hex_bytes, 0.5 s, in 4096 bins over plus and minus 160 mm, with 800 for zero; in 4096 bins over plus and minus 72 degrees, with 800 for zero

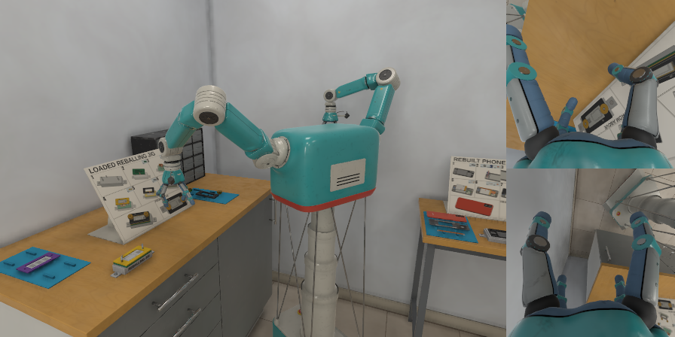R 417 274 1706, 0 100 0, -85 0 -53, 126, tips 0 -73 123, 72 0 123, 0 72 123, -72 0 123. L -307 424 1117, -1 100 -1, -57 -2 -82, 68, tips 0 41 123, 96 0 108, 0 -40 123, -96 0 109. Base. Camera 536, 0 26 97, 100 2 0

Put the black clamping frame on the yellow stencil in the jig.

8008008008008008000008008008008008008008008008008008008006F73F37E38037FCC4F754800800800800800800800800800800800800800800800
